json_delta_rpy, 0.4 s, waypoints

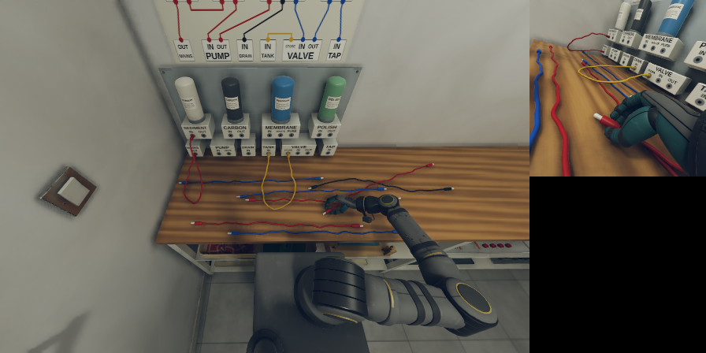R 375 -131 833, -13 48 -86, 79 58 20, 17, tips 14 28 103, 20 57 105, 5 57 106. Base. Head 0 52. Camera 14 158 1537, 62 0 -79, 0 -100 0

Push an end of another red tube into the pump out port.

{"arm": {"position": {"x": -0.9, "y": 0.5, "z": -2.7}, "rotation": {"roll": 0.1, "pitch": 0.1, "yaw": -0.3}, "grip": 0.15, "thumb": {"thumb_x": -1.1, "thumb_y": -0.5, "thumb_z": 1.1}, "index": {"index_x": 0.0, "index_y": -5.9, "index_z": 0.0}, "middle": {"middle_x": 0.1, "middle_y": -6.0, "middle_z": -0.3}}, "base": {"forward": 0.0, "left": -0.8, "turn_left": 0.0}, "head": {"pan": -0.3, "tilt": -0.1}}
